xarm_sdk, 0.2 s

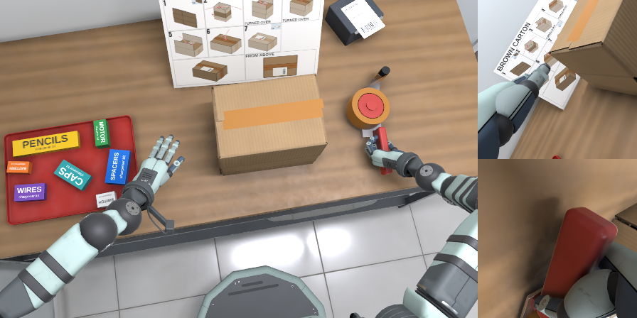R 518 -404 25, 81 -25 -53, 5 93 -36, 14, tips 13 26 104, 17 50 105, 4 55 105, -10 48 100. L 484 182 211, 15 -7 -99, -88 46 -16, 25, tips 46 -87 63, 23 -121 81, 4 -129 86, -14 -120 84. Base. Camera 231 59 1222, 25 -5 -97, -18 -98 1
right.set_servo_cartesian([518.4, -403.8, 25.4, -145.8, 50.0, -155.6])
right.set_gripper_position(145)
right.move_thumb(13.1, 26.3, 104.0)
right.move_index(17.3, 50.4, 104.8)
right.move_middle(3.6, 54.8, 105.0)
right.move_ring(-10.2, 48.0, 99.9)
left.set_servo_cartesian([484.2, 181.7, 210.6, -170.7, 0.3, -117.5])
left.set_gripper_position(264)
left.move_thumb(46.4, -87.2, 62.7)
left.move_index(22.6, -120.6, 81.3)
left.move_middle(3.8, -129.0, 85.6)
left.move_ring(-14.4, -119.8, 84.5)
base.move(0.0, 0.0, 0.0)

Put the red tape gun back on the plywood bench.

right.set_servo_cartesian([518.6, -403.3, 26.3, -145.9, 50.0, -155.7])
right.set_gripper_position(0)
right.move_thumb(12.1, 35.8, 101.5)
right.move_index(17.3, 47.4, 104.3)
right.move_middle(4.1, 48.8, 103.0)
right.move_ring(-10.2, 46.5, 99.4)
left.set_servo_cartesian([484.0, 181.9, 210.7, -170.7, 0.4, -117.5])
left.set_gripper_position(259)
left.move_thumb(46.1, -87.6, 62.3)
left.move_index(22.6, -120.2, 81.7)
left.move_middle(4.0, -129.0, 85.4)
left.move_ring(-14.6, -122.3, 81.0)
base.move(0.1, 0.1, 0.0)
